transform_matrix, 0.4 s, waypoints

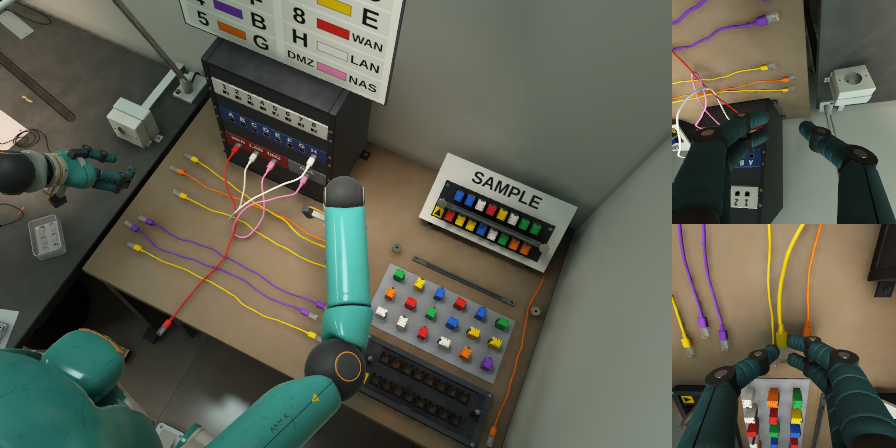R 591 -221 83, -1 0 -100, 100 8 -1, 7, tips 0 -14 146, 12 11 146, -12 10 146. L 499 240 194, 65 -13 -75, 25 97 5, 33, tips 0 25 145, 12 -24 146, -12 -24 146. Base. Camera 162 -394 1171, 40 17 -90, 46 -89 3
right matrix: -0.083 0.996 -0.006 0.591 0.997 0.083 -0.003 -0.221 -0.003 -0.006 -1.000 0.083; gripper: 0.007; thumb: 0.000 -0.014 0.146; index: 0.012 0.011 0.146; middle: -0.012 0.010 0.146
left matrix: -0.716 0.251 0.652 0.499 0.218 0.967 -0.134 0.240 -0.664 0.046 -0.747 0.194; gripper: 0.033; thumb: 0.000 0.025 0.145; index: 0.012 -0.024 0.146; middle: -0.012 -0.024 0.146
base: 0.000 0.000 0.000

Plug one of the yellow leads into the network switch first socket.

right matrix: -0.439 0.899 -0.005 0.549 0.899 0.439 -0.002 -0.142 0.000 -0.005 -1.000 0.130; gripper: 0.000; thumb: 0.000 -0.004 0.141; index: 0.012 0.002 0.143; middle: -0.012 0.004 0.144
left matrix: -0.399 0.505 0.766 0.498 0.492 0.823 -0.286 0.170 -0.774 0.262 -0.576 0.181; gripper: 0.042; thumb: 0.000 0.030 0.145; index: 0.012 -0.029 0.146; middle: -0.012 -0.029 0.146
